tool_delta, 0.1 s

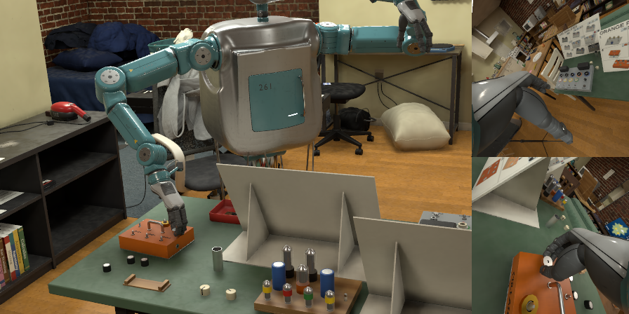R -213 746 1669, -1 100 0, 47 1 -88, 18, tips 15 31 124, 24 64 125, 7 64 125. L 515 315 1960, 0 100 0, -41 0 91, 96, tips 15 12 123, 21 -106 124, 4 -106 125. Base. Camera 807, -2 31 95, 100 6 0

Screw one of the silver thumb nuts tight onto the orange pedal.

R500500500500500519485t502509497i498494498m499495498 L500500500 B500500500
